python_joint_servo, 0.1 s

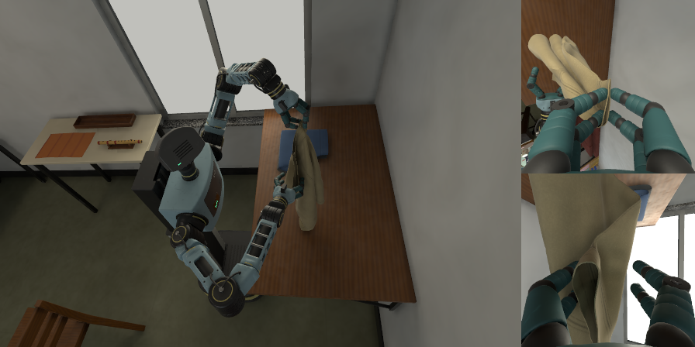R joints 107 51 -104 126 -81 14 90, 434 50 322, 27 90 -34, -96 29 0, 66, tips 19 -41 131, 19 41 131, -19 41 131, -19 -41 131. L joints 155 30 -107 77 -56 85 48, 484 110 590, 56 -24 -79, 82 8 56, 0, tips 18 9 129, 19 -7 128, -19 -10 130, -19 5 129. Torso joints 688. Base. Camera 499 -617 1326, -16 57 -81, 99 9 -13
right.servo_j([1.873, 0.886, -1.808, 2.197, -1.410, 0.236, 1.565])
right.gripper.move(0.066)
right.move_thumb(0.019, -0.041, 0.131)
right.move_index(0.019, 0.041, 0.131)
right.move_middle(-0.019, 0.041, 0.131)
right.move_ring(-0.019, -0.041, 0.131)
left.servo_j([2.701, 0.532, -1.866, 1.339, -0.970, 1.484, 0.844])
left.gripper.move(0.000)
left.move_thumb(0.018, 0.009, 0.129)
left.move_index(0.019, -0.007, 0.128)
left.move_middle(-0.019, -0.010, 0.130)
left.move_ring(-0.019, 0.005, 0.129)
torso.move(0.688)
base.move(0.000, 0.000, 0.000)

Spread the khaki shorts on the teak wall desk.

right.servo_j([1.873, 0.886, -1.808, 2.197, -1.411, 0.235, 1.566])
right.gripper.move(0.065)
left.servo_j([2.702, 0.533, -1.865, 1.339, -0.969, 1.483, 0.845])
left.move_thumb(0.018, -0.009, 0.119)
left.move_index(0.019, 0.021, 0.110)
left.move_middle(-0.019, 0.022, 0.109)
left.move_ring(-0.019, -0.021, 0.110)
